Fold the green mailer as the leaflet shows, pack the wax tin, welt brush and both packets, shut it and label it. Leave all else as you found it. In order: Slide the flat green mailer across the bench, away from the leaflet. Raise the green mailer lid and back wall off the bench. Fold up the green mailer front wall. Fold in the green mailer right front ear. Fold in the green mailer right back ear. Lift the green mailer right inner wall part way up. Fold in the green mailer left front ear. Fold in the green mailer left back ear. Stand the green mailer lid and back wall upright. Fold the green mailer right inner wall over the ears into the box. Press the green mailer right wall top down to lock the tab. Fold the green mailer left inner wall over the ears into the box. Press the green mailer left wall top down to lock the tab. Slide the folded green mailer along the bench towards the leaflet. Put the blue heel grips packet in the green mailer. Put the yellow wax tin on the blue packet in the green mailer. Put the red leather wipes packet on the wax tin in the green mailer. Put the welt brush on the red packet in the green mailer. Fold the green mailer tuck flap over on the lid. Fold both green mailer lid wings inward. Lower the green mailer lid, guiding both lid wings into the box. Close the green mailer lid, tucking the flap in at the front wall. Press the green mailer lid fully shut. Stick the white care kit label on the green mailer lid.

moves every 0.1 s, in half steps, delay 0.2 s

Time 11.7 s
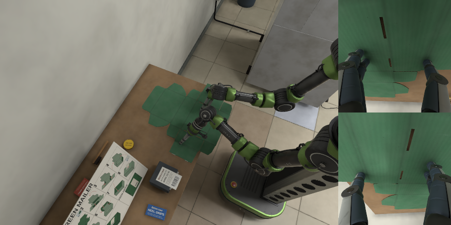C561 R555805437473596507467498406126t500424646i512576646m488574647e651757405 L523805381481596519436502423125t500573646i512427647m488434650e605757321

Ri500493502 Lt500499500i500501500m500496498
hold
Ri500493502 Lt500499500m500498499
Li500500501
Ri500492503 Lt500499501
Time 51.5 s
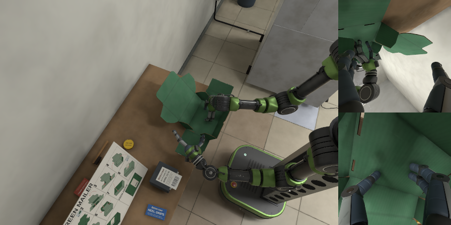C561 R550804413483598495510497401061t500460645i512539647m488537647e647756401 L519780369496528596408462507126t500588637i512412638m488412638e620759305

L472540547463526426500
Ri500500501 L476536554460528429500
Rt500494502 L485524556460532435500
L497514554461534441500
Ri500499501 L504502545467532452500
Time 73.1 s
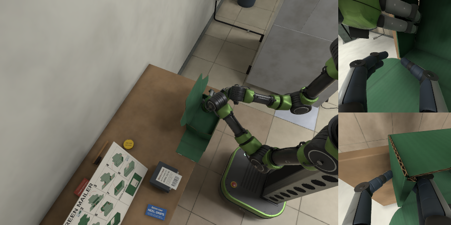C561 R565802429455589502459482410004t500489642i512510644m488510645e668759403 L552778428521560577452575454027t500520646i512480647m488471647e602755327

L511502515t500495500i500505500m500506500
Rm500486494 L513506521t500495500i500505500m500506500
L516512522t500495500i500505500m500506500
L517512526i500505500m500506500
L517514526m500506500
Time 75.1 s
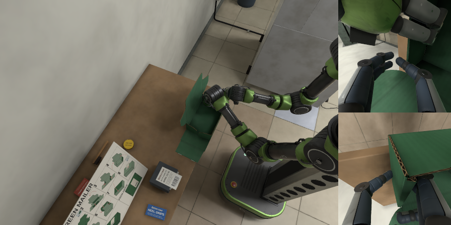C561 R565801429455589502459482410004t500489642i512510644m488510645e669759403 L557781435527561574457577453004t500511646i512490647m488489647e599752334

hold
Rt500517492i500488495m500483492 L500516500
Rt500518492i500487495 L498534501500498500500
Rm500482491 L498550501
Rt500518491 L499554498
Ri500486494
Rt500519490 L503526497t500510504
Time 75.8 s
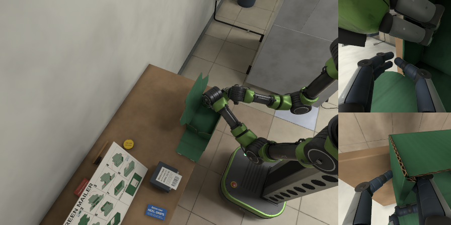C561 R566802429455589502459482410003t500489643i512510645m488510645e669759403 L556786436526560575457577453000t500500641i512490647m488489647e599752333

Lt500516507
Lt500520509
Lt500523509
Rt500514493i500490496m500486494 Lt500526510
Rt500505498i500496499m500495498 Lt500529510
Rt500499500i500501500m500501500 Lt500531510
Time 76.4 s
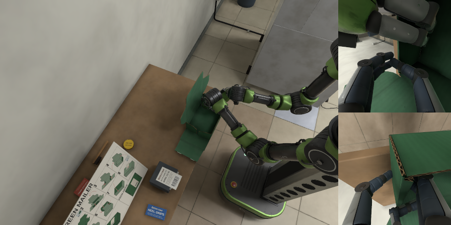C561 R566802429455589502459482411003t500489643i512510645m488510645e668759403 L556787436526560575457577453000t500498640i512490647m488489647e599752333

Rt500498500i500502500m500502500 Lt500533510
Rt500497500i500503500m500503500 Lt500534510
Ri500503500m500503500 Lt500535510
Lt500536509
Lt500537508
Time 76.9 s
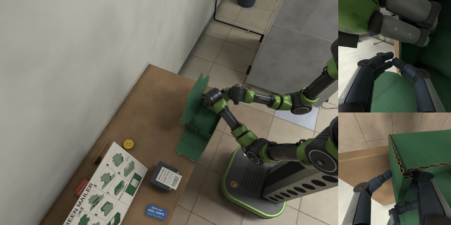C561 R566801429455589502459482410010t500486643i512513645m488512646e668759403 L556786435526560575457577453000t500503642i512490647m488489647e599752333

Rt500498501i500503500m500504500 Lt500538508
Rt500497502i500504501
Rt500496502m500504501 Lt500538507
L503522501
Rt500498501i500502501 L503520501
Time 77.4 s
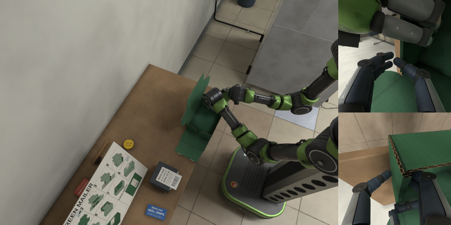C561 R566801429455589502459482410018t500482645i512517646m488517646e668759403 L556786435526560575457577453000t500506644i512490647m488489647e599752333

Rt500498500m500501500 L502524499
Ri500501500 L502530499
Rt500499500 L502534499
hold
hold
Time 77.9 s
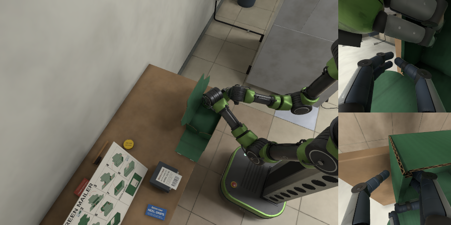C561 R566801429455589502459482410022t500480645i512519647m488519646e668759403 L556785436526560575457577454001t500508644i512490647m488489647e599752333

L502532499
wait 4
R497504505
hold
R497504505
hold
hold
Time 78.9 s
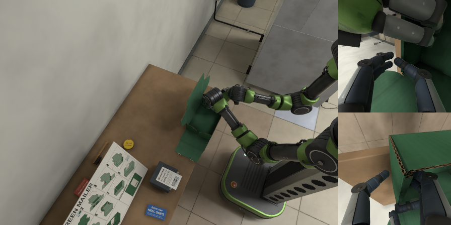C561 R566801429455589502459482410022t500479645i512519646m488519646e668759403 L556785436526560575457577453001t500507644i512490647m488489647e599752333

Rt500505500i500495500m500495500 L502500499497502497500
L501470496497504497500
Rt500505500 L490452476
Rt500505500i500495500m500495500 L476448447501500496500t500533503i500496500m500496500
Rt500505500i500499499m500498499 L478460417501488485500t500532498i500488500m500488500
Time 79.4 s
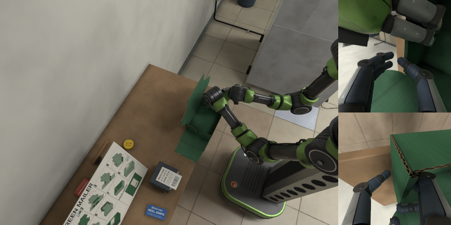C561 R565802430455589502459481410016t500484645i512517647m488518647e668759403 L556782435528561575457577453017t500523649i512490647m488489647e598752334

Rt500505500i500499499 L491474398504476469500t500529494i500480500m500480500
R504500501500498500500t500501500i500499500 L505486401506458454500t500520494i500482500
R503500501500494500500t500510495i500491497m500485495 L510492417509446444500t500497497m500489499
R499500503500492500500t500519490i500484494m500480493 L512494429509438440500t500480500
R499500503500490500500t500525485i500480491m500477491 L514496434508436436500t500478501
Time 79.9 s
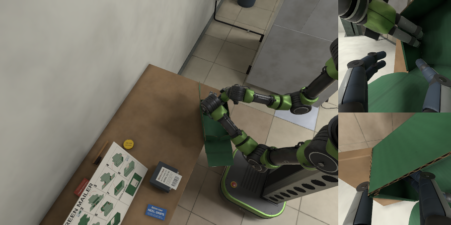C561 R565802430455589502461482410010t500488645i512513646m488518647e669759403 L554776419525553581483585450068t500556645i512470647m488471647e602756323

R499500503500490500500t500522488i500484493m500480492 L516498434507436432500t500485500m500499500
R500500500500490500500t500521488i500483492 L519500430506438430500
R500502500500492500500 L525504422506442429500t500497500
R500504500 L529508417507448426500
L534510406517460425500
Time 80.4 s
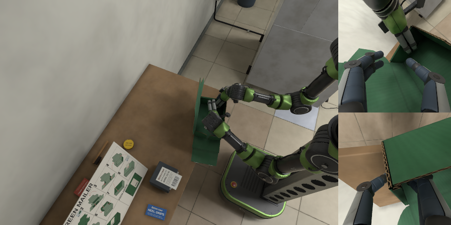C561 R565802430455589498467482407004t500492643i512510645m488515646e669759403 L557776404506540591548579462048t500533645i512468647m488469646e612759311

L537514397531472429500
L531516391553488451500
L522518389569500479500
R502500499 L514524390579506509500
Rt500520489i500482491m500483493 L509534389580504530500
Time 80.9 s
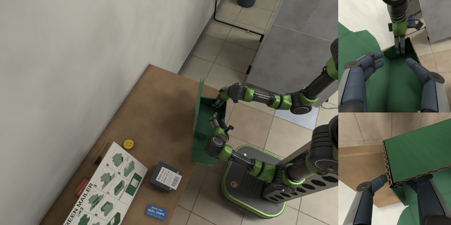C561 R565802430455589498467482407004t500491643i512510645m488515646e669759403 L562778384505510599577563489048t500533646i512468647m488469646e626759303

L509554383571498542500
L513574380556490542500
L513596386531480523500
L508612396505472496500
L498622412482466470500
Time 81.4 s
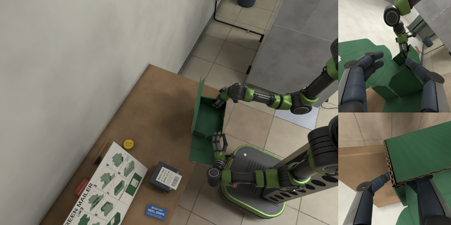C561 R565802430455589498467482407003t500492643i512510645m488514646e669759403 L563788363504473596562576519047t500533646i512468647m488469646e631759305

L485624423466460456500
Ri500481490 L468622429463454464500
L451612430464450487500
L444588434472454524500
L447566442476464554500
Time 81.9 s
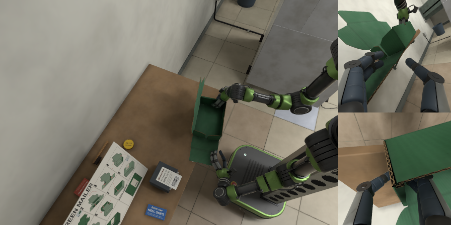C561 R565802430455589498467481407003t500492643i512510645m488514646e669759403 L559812347474490596569568526049t500533646i512468647m488466647e631758308

Rt500518491i500479489 L452550451478476573500m500508499
L457540460478486579500m500512498
L464536468477492577500m500516498
L472532473475498571500m500520497
L480530477477500558500m500524496
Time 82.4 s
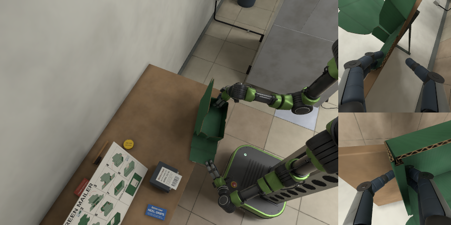C561 R565801430454589498468481407003t500493642i512512645m488516646e669759403 L551821338463487592526594523056t500533646i512466647m488454648e629759309

Rt500518490i500482492m500479491 L485526482481500544500i500506499m500526496
L492522488488500527500i500510499m500529495
L496518493492500513500i500513498m500531494
Li500515498m500534493
Li500517497m500536492
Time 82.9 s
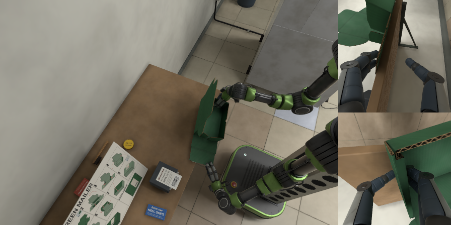C561 R566800430454589498468481407003t500494641i512512645m488516646e670759403 L548824336468487594496599512059t500533646i512459648m488455648e627759309

Li500518496m500538490
Li500518496m500539489
Li500518496m500539488
L499512498i500517497m500539488
Li500517497m500539487
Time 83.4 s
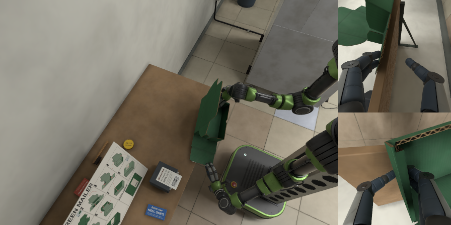C561 R566800430454589498468481407002t500495640i512513645m488517646e670759403 L548823335468488594495599511053t500533646i512465646m488460647e627759309

L499508498m500539487
R489518504498502494500 L500498500m500539487
R487518504497502491500 L500486500m500539487
R485520507492500482500 L498474501m500538486
R484522508484500472500 L498464501i500509497
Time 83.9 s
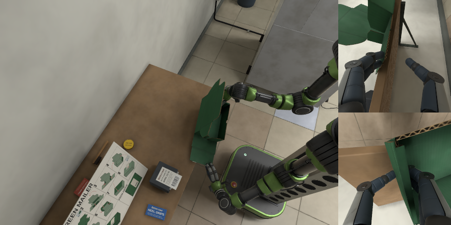C561 R566800430455589497468481407002t500496640i512513646m488517646e669759403 L548822335467488594495599511046t500533646i512473646m488468647e629759309

R480526511479500463500 L497458499i500505498
R480528511477500457500 L496460499i500501499m500528488
R482528510480500460500 L496474499i500498501m500524490
R485524507485500469500 Li500496501m500521491
R491518505492504482500 Li500494502m500518493
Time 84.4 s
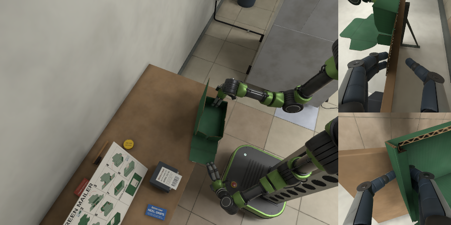C561 R564803431478596484464477410002t500496640i512513646m488517647e654758406 L548814335468488594495599511037t500533646i512478644m488479644e634758312

R497516503497508491500 Li500493502m500516494
R503514501498512494500 Li500493502m500515494
R504512501499516498500 Lm500514495
R508512499499520498500 Lm500513495
R509512497501524497500 Li500499500m500512496
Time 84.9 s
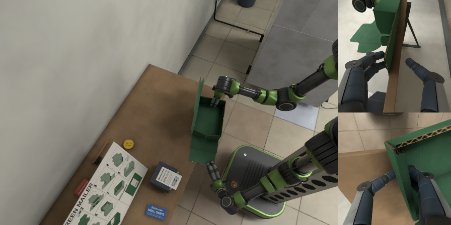C561 R564804431482597482457476413003t500496640i512513646m488518647e649756407 L548813335468488594495599511043t500533646i512469647m488477645e634758312

R511512496501524497500 Lm500511497
R511512496501522497500t500515493i500481492m500475489 Lm500510497
R511512494499518498500 Lm500509498
Lm500508498
R509512497499508498500 Lm500507498
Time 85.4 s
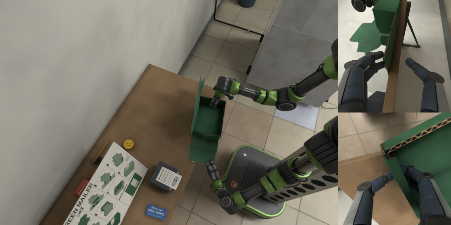C561 R564804431480597485447476418003t500495640i512512645m488520647e650756407 L548814335467488594496599511044t500533646i512469647m488475645e634758312

R508512497 Lm500506498
Ri500483493m500473488 Lm500505499
Lm500504499
Lm500503499
Lm500503499
L501494502m500502499
L501486502m500501500
L504478501
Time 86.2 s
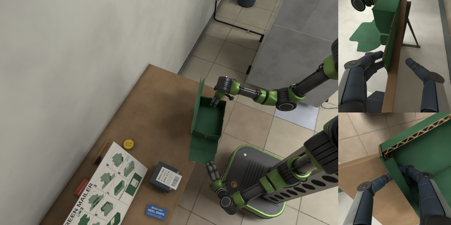C561 R565804431480597485445476420003t500495641i512512645m488520647e650756407 L548814335467488594496599511045t500533646i512469647m488473646e634758312

R506508498 L508474499m500497501
R506504498 L512476498m500495501
R504500499499504498500 L510484499
R504500499499506498500
R504500499500508500500t500516491m500476489
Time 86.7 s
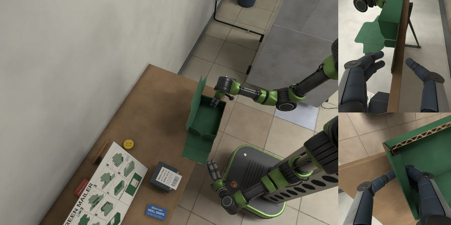C561 R565804431480597485444476420003t500495641i512512646m488518647e650756407 L549810335468488594496599511047t500533646i512469647m488470647e636757313

Lm500499500
L502498499
R501500497
R501500497500502500500
hold
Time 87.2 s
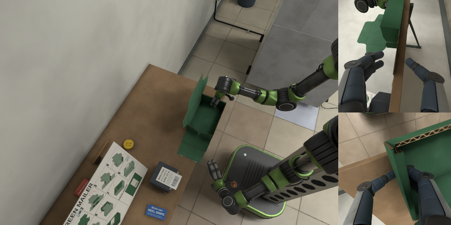C561 R565804431480597486442476422003t500495641i512513646m488517647e650756407 L549809335468488594496599511047t500533646i512469647m488469647e637757313

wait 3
L502500499
hold
hold
R504500499
R506500498
R508502497500498500500
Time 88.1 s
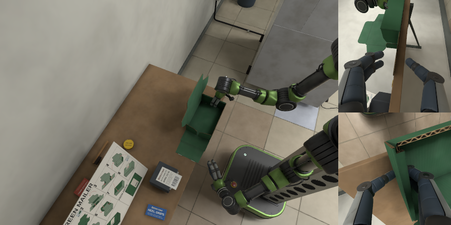C561 R565804430480597486442476422003t500495641i512513646m488517647e650756407 L549809335468488594496599511047t500533646i512469647m488469647e637757313

R508502497 L502502499
R508504497 L500514500
Rt500513493i500486494m500483493 L498526501
Rt500504498i500495498m500494498 L498536501502500499500
Rt500499500i500501500m500501500 L497540499
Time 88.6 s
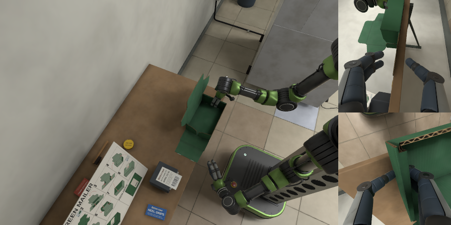C561 R566804430480597486442476422003t500495641i512513646m488517647e651757407 L549810335468488594496599511047t500533646i512469647m488469647e636757313

Rt500498500i500502500m500502500 L497542499
R502504499503498501500t500497501i500503500m500503500 L497542499
R501500497509492509500t500496501i500503500m500504500 L496542499
R499494498517486520500t500489503i500505500m500504500 L498542501499500498500
R499490496522482528500t500488503m500502499 L497542499
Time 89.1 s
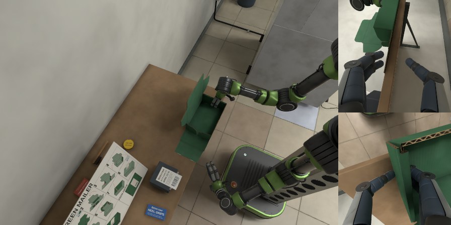C561 R566804430480597486443477421009t500492641i512517646m488520647e652757407 L548818335468487594496599512047t500533646i512469647m488469647e630758310

R499488496523478532500t500490503m500499499 L498540501
R498490494524478534500 L498528501
R498490494523478532500t500497501m500499500 L500516500
R499492496519484525500
hold
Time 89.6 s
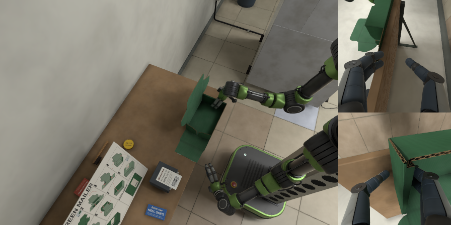C561 R565802430461592497459480411025t500479645i512521647m488521646e664759404 L547826335467488594497599512047t500533646i512469647m488469647e625759308

hold
Rt500504500i500496500m500496500
Ri500495500m500495500
Rt500504500m500495500
Rt500504500i500495500m500495500
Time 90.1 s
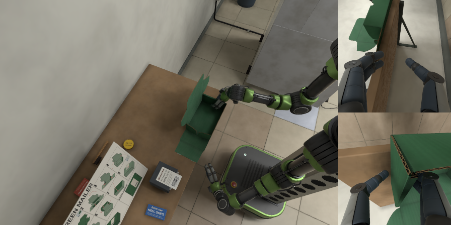C561 R565802429455589500464482408022t500480645i512519647m488520647e668759403 L547827335467488594497599512047t500533646i512469647m488469647e625759308

Rt500504500i500495500m500495500
Rt500504500i500495500m500495500
Rt500504500i500495500m500495500
Rt500504500i500495500m500495500
Rt500499500i500500499m500495500
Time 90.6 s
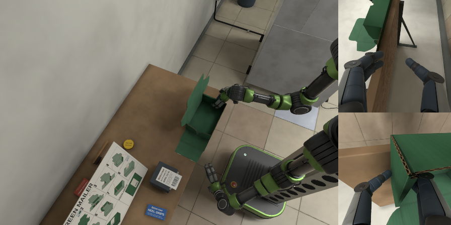C561 R565802429455589500464482408009t500486645i512513647m488512647e668759403 L547826335467488594497599512047t500533646i512469647m488469647e625759308

Rt500505498i500496498m500496498
Rt500515493i500488495m500490495
Rt500524487i500482492m500484491
Rt500524486i500481491m500482491
Rt500523487i500481491m500482491
hold
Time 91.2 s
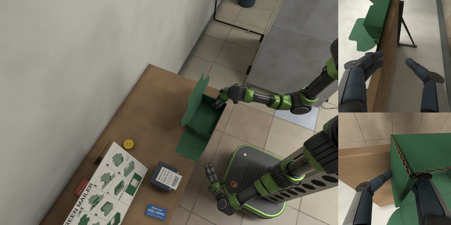C561 R565802429455589500464482408004t500489644i512510646m488509646e668759403 L547827335467488594497599512047t500533646i512469647m488469647e625759308

Rt500522488
hold
hold
hold
R502498499
R504496499
R505494496
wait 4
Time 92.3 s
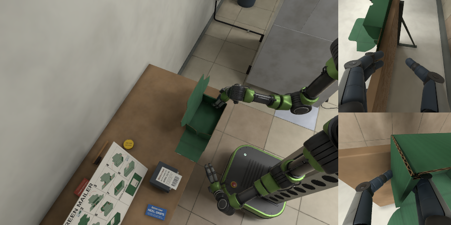C561 R565801429455589500464482408003t500489644i512510646m488509646e669759403 L547826335467488594497599512047t500533646i512469647m488469647e625759308

hold
R503496501
R503496501500496500500
R504496501500494500500
R504496501500492500500
R504498499500490500500
R504500499
R504502499
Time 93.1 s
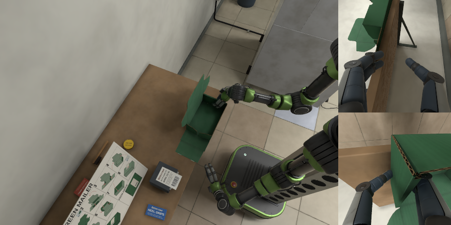C561 R565801429455590498468482407003t500489644i512510646m488509646e669759403 L547826335467488594497599512047t500533646i512469647m488469647e625759308

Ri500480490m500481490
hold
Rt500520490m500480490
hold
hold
